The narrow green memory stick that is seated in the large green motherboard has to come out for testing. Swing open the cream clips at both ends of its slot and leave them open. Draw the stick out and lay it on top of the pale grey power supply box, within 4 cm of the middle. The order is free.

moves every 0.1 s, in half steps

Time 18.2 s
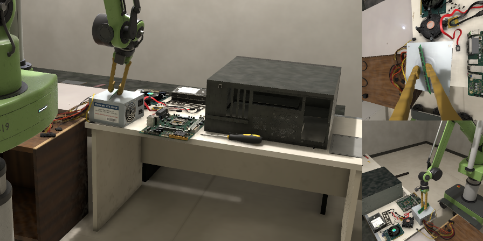C518 R445621696479592534595527486019e430453611

R510492499500500500535
R513492499
R517492496
R519490496500500500540
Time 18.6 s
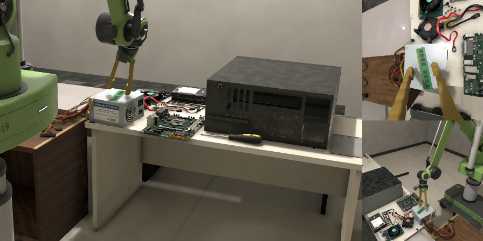C518 R449619695479592534595527486052e431452610

R521480497500500500540
R521464497500500500540
R521444497500500500533
R521430497
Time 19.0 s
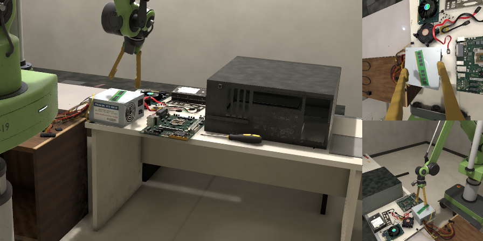C518 R453612695478592534595528486081e432447605

R517430499
R513436499
R507454500
R506468499
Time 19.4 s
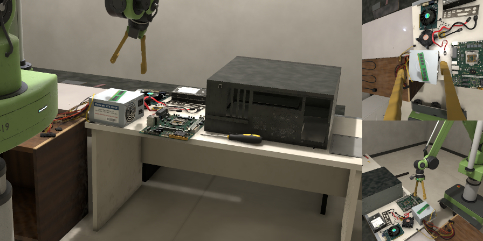C518 R456598694478592534595528486096e430439597

R502484501
R500494500
hold
hold
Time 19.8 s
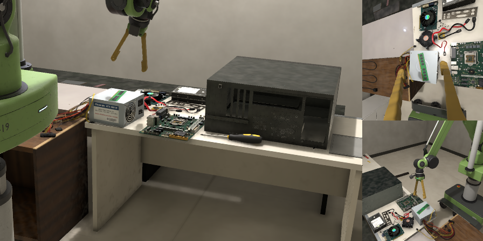C518 R457596694478592534595528486096e430437596

hold
hold
hold
hold
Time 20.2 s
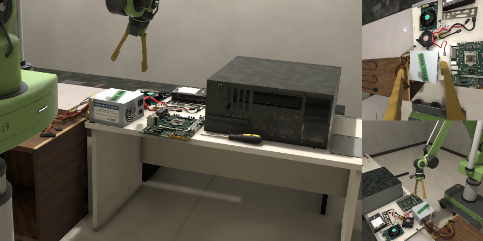C518 R457596694478592534595528486096e430437596

hold
hold
hold
hold
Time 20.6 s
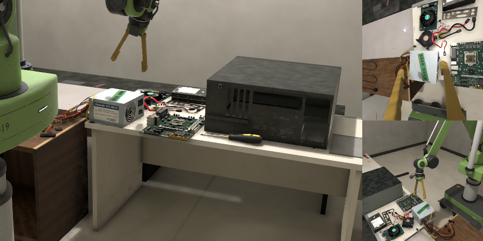C518 R457596694478592534595528486096e430437596

done
